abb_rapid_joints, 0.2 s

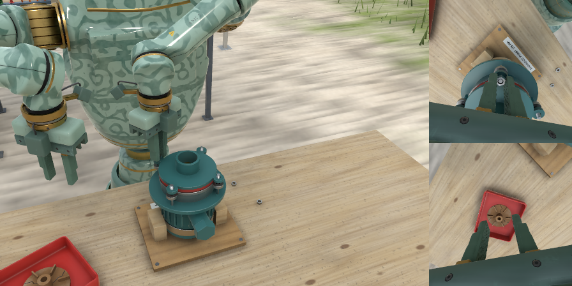R joints 117 53 -103 110 -113 108 -121, 458 -254 241, -1 0 -100, 61 79 -1, 36. L joints 131 -4 -121 96 143 -69 133, 406 -53 203, 1 0 -100, -55 84 -1, 12. Torso joints 309. Base. Camera 1072 -221 720, -74 34 -58, 39 92 4
T_ROB_R: MoveAbsJ [117.5,53.1,-103.0,110.2,-112.8,107.8,-120.9], vmax, fine, tool0;
T_ROB_R: g_MoveTo 35.8;
T_ROB_L: MoveAbsJ [131.4,-3.8,-120.6,96.4,143.1,-69.0,133.4], vmax, fine, tool0;
T_ROB_L: g_MoveTo 12.0;
Set_torso [309.2];
Set_base [0.0,0.0,0.0];

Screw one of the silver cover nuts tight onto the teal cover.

T_ROB_R: MoveAbsJ [117.4,53.1,-103.0,110.1,-112.8,107.8,-121.0], vmax, fine, tool0;
T_ROB_L: MoveAbsJ [130.8,-3.6,-120.2,96.2,142.7,-69.6,131.8], vmax, fine, tool0;
T_ROB_L: g_MoveTo 0.0;
Set_base [0.1,0.0,0.0];
